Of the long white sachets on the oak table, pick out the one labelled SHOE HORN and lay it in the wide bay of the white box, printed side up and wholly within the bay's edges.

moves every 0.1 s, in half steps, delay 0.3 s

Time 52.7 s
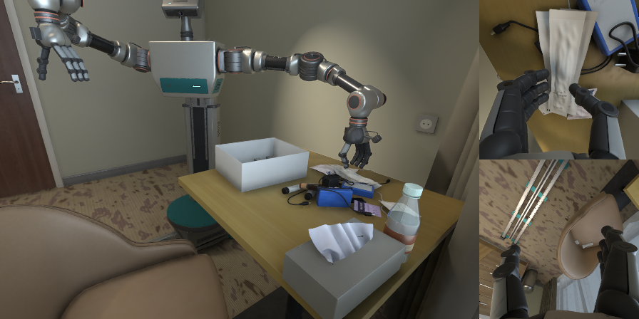C520 R357505455500600500598500479126t500425645i523574647m500574647r477574647e315460529 L611581464504600499406503467032t500526645i523476646m500476647r477476647e582493537

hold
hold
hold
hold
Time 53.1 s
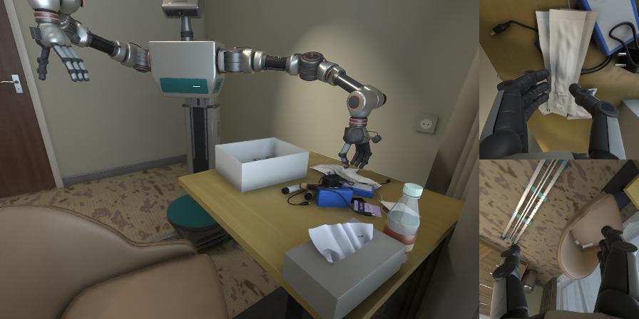C520 R357505455500600500598500479126t500425645i523574647m500574647r477574647e315460529 L611581464504600499406503467032t500526645i523476646m500476647r477476647e582493537

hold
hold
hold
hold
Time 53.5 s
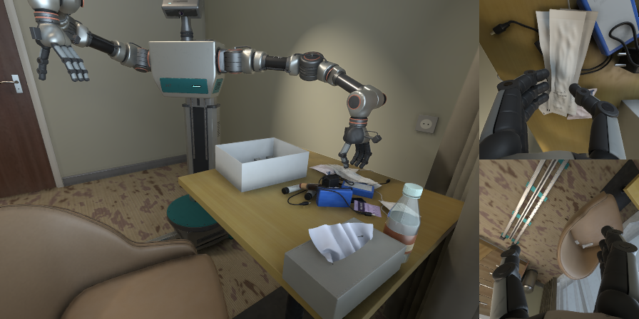C520 R357505455500600500598500479126t500425645i523574647m500574647r477574647e315460529 L611581464504600499406503467032t500526645i523476646m500476647r477476647e582493537

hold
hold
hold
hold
